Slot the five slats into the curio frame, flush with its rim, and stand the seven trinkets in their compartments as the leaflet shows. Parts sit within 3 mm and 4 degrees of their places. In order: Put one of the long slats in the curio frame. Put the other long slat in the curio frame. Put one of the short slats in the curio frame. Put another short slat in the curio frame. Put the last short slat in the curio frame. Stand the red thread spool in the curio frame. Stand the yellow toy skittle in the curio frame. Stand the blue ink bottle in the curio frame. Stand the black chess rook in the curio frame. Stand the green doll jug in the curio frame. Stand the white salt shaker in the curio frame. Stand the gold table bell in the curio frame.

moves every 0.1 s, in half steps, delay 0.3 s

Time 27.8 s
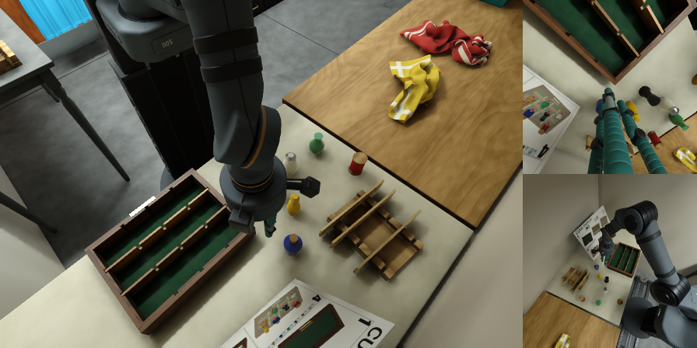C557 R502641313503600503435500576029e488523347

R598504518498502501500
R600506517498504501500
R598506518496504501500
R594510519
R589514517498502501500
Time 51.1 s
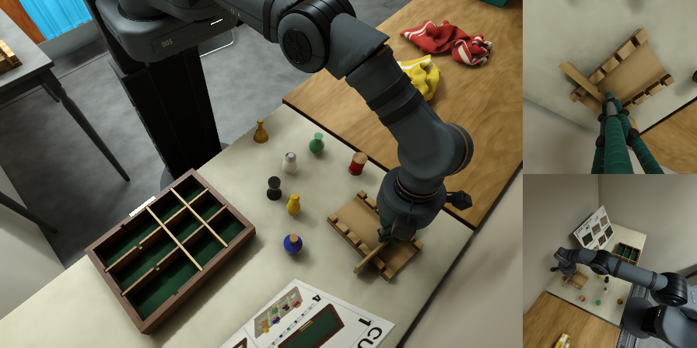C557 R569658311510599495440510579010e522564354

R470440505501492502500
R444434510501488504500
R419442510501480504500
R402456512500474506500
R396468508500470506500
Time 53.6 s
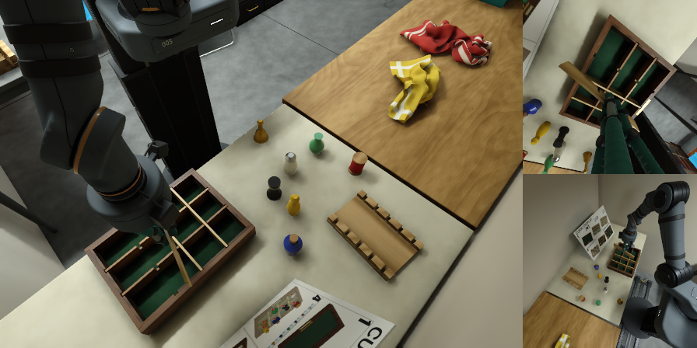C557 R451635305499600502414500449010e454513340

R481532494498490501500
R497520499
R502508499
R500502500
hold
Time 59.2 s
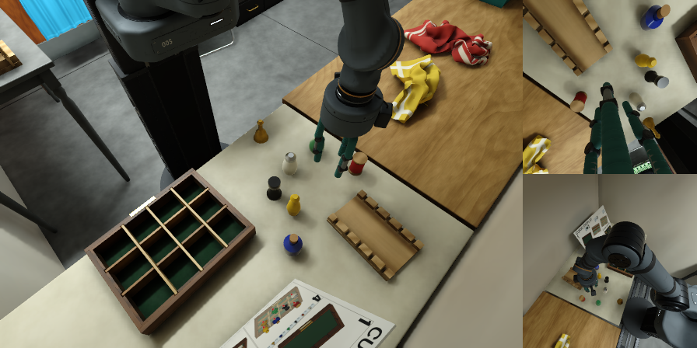C557 R541640351499600501428500430053e515517372

R541522519
R520520508
R506514500
R502506499
R499502498499500498500
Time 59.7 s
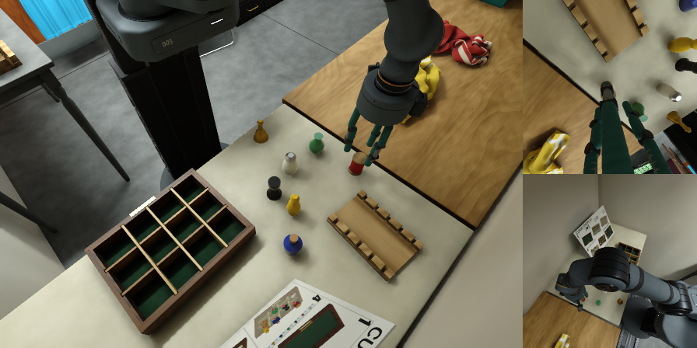C557 R561644361499600500428499431053e527525380

hold
hold
hold
R500516500
R499532498
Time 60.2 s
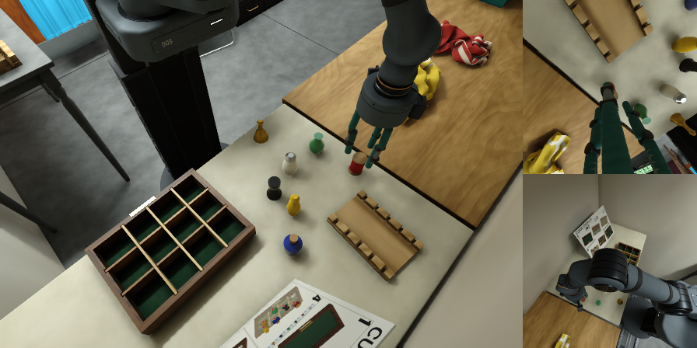C557 R561646360500600500428500431053e528527380

R499534498
R499528498
R500516500
hold
hold
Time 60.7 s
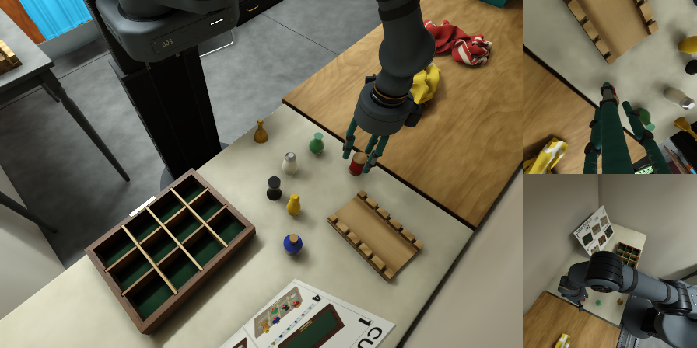C557 R561651360499600500428500430053e530530378

R500498500499500498460
R500500500500500500460
R500500500500500500460
R500500500500500500460
R500500500500500500462
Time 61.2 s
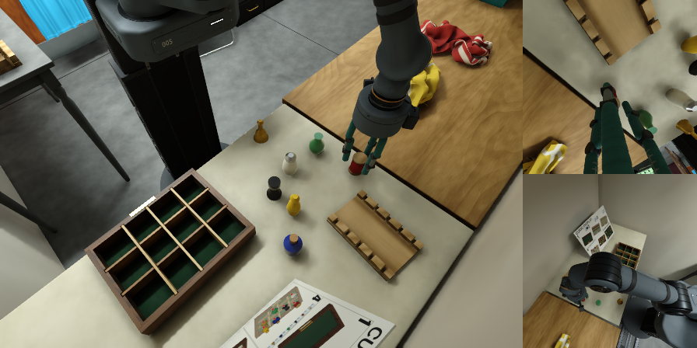C557 R561653360500600500428500431049e530532378

hold
hold
hold
R500496500
R497480499
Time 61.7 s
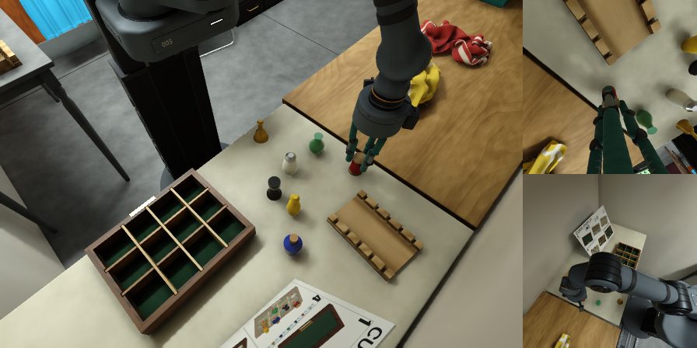C557 R561653360500600500428500431034e530532378

R491460499
R468446493
R440442486e456442501
R418450481
R411460477
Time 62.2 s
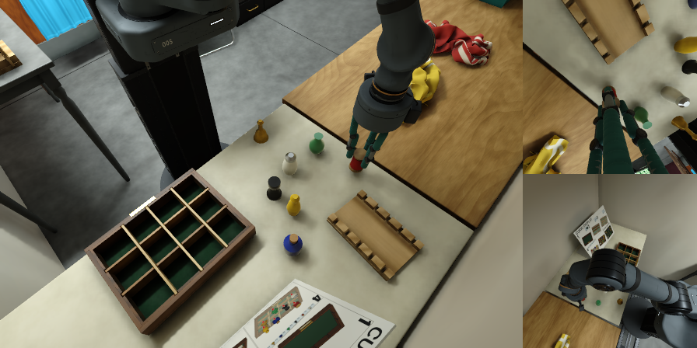C557 R559647360500600500428500430034e529528379

R406466470
R405472467
R406476464
R407478461
R408482457
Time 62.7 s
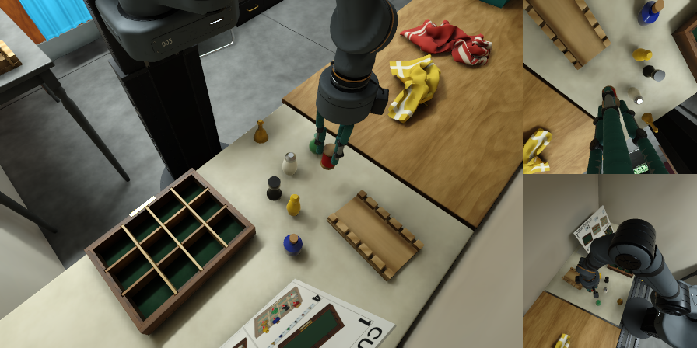C557 R537635353501600499428500430034e513513376

R408484453
R411488449
R412492447
R413496442
R415500442
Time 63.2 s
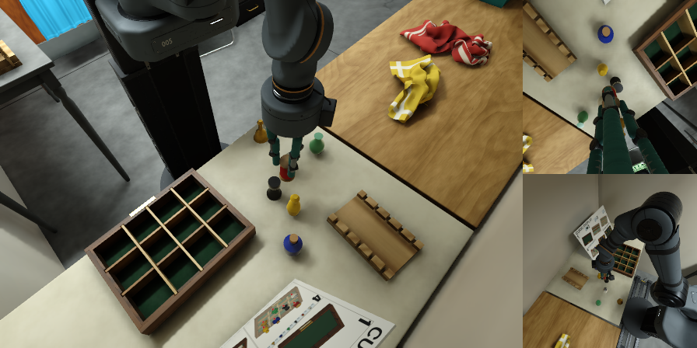C557 R512629341501600500428500430034e496506369

R418508438
R421516440
R431530446
R446542456
R471540474
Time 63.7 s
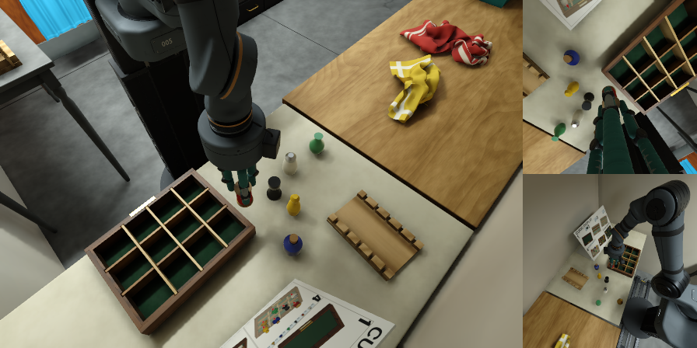C557 R488630326500600500428500430034e480506357

R492530490
R500518500
R501508502
hold
hold
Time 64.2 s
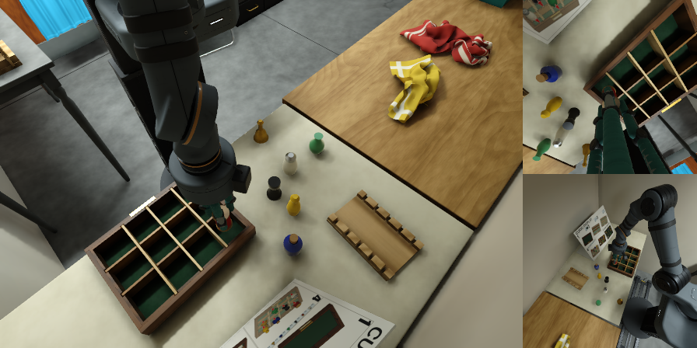C557 R479639318500600500428500431034e472513345

hold
R503518501
R503536501
R501544502
R501540502
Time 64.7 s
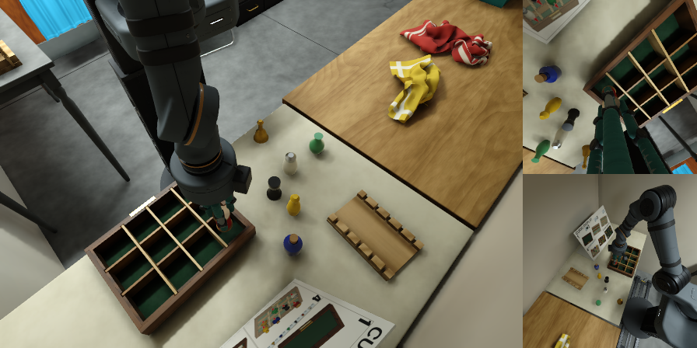C557 R479640318500600500428500431034e473513344

R500532500
R500522500
R500510500
R500502500
hold
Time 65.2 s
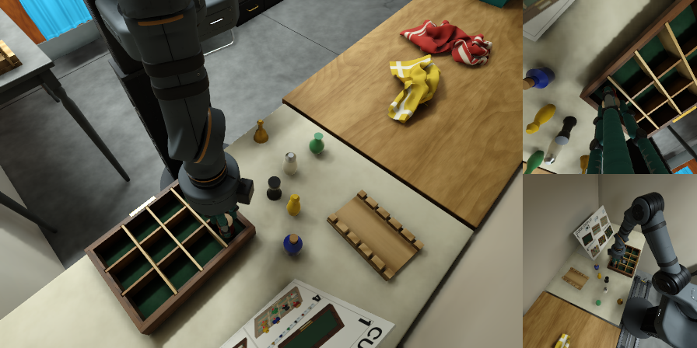C557 R479650318500600500428500431034e474521339

hold
R500502500500500500514
hold
hold
hold
hold
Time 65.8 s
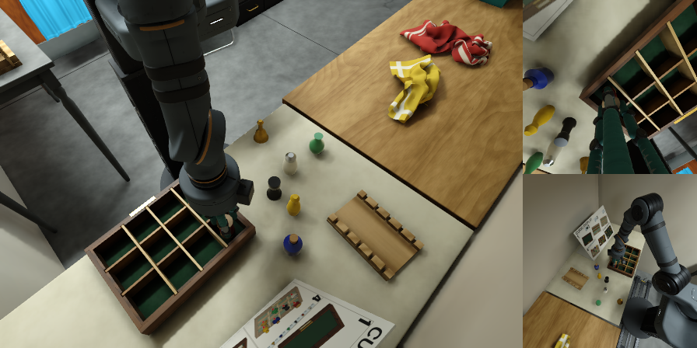C557 R479651318500600500428500430036e475522338

hold
R499488498
R499468498
R513450506
R538438516
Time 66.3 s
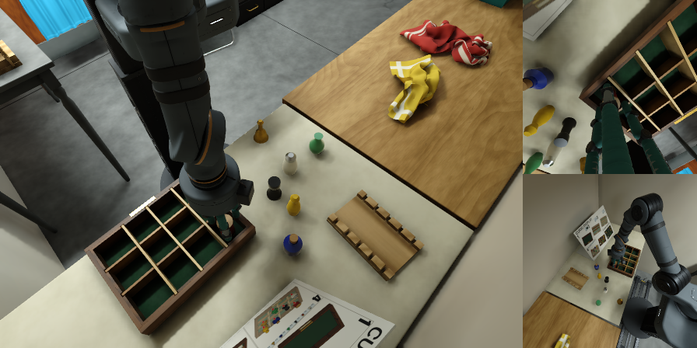C557 R479651318500600500428500431048e475522338

R566446523
R589468529
R599488532
R600498534
R595502533
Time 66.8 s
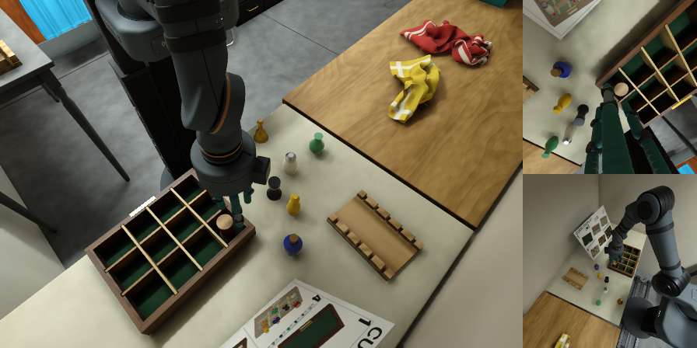C557 R489638322500600499428500431048e478512348

R590506531
R573510525
R542516515
R517516505
R504512501
